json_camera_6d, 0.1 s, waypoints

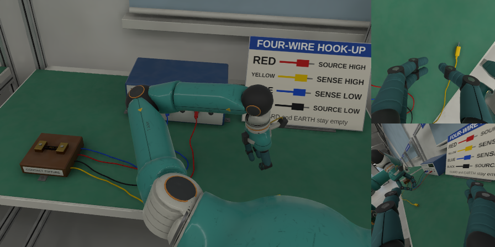R 519 58 917, -79 -31 53, 59 -13 80, 126, tips 0 -75 146, 12 74 147, -12 74 147. L 201 101 973, 17 66 74, 34 66 -67, 20, tips 0 20 145, 12 -18 147, -12 -18 147. Base. Camera 768, 2 -80 -60
{"right": {"position": [0.519, 0.058, 0.917], "rotation": [0.180, -0.942, -0.284, 0.588, -0.128, 0.799], "gripper": 0.126, "thumb": [0.000, -0.075, 0.146], "index": [0.012, 0.074, 0.147], "middle": [-0.012, 0.074, 0.147]}, "left": {"position": [0.201, 0.101, 0.973], "rotation": [0.927, -0.359, 0.110, 0.336, 0.664, -0.668], "gripper": 0.020, "thumb": [0.000, 0.020, 0.145], "index": [0.012, -0.018, 0.147], "middle": [-0.012, -0.018, 0.147]}, "base": [0.000, 0.000, 0.000]}

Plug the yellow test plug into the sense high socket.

{"right": {"position": [0.519, 0.058, 0.916], "rotation": [0.179, -0.942, -0.285, 0.588, -0.129, 0.799], "gripper": 0.126, "thumb": [0.000, -0.075, 0.146], "index": [0.012, 0.074, 0.147], "middle": [-0.012, 0.074, 0.147]}, "left": {"position": [0.261, 0.146, 0.953], "rotation": [0.991, -0.133, 0.025, 0.105, 0.637, -0.764], "gripper": 0.020, "thumb": [0.000, 0.019, 0.146], "index": [0.012, -0.017, 0.147], "middle": [-0.012, -0.017, 0.147]}, "base": [0.000, 0.000, 0.000]}
